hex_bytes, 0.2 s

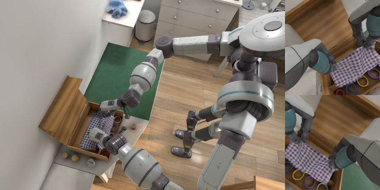R -133 1178 501, -18 98 -5, -98 -17 12, 0, tips 21 47 154, 30 63 155, 6 61 155. L -169 1178 353, -13 98 13, 91 18 -38, 0, tips 21 -47 154, 30 -64 155, 5 -60 154. Base. Camera 1328, 8 87 49, 100 -9 0

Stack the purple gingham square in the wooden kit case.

7DB8A38677E27FB7FBFEE8008008008008008008008008007DC76486A81C7FE808FFF800800800800800800800800800800800800
